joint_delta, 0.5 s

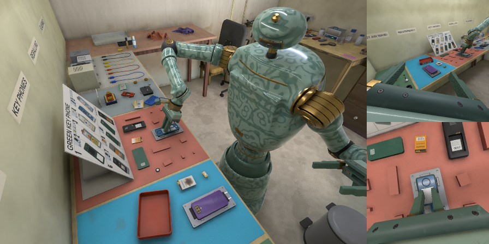R joints 110 44 -116 125 -147 82 69, 488 -178 30, 43 -1 -90, -3 -100 0, 18. L joints -31 10 88 136 -75 97 -105, 216 403 209, 86 -51 -7, -49 -77 -40, 110. Torso joints 264. Base. Camera 719 467 675, -35 -66 -66, -89 46 0

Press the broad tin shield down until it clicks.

R523443526454558512487512 L501503504500503500504500 T498 B500500500
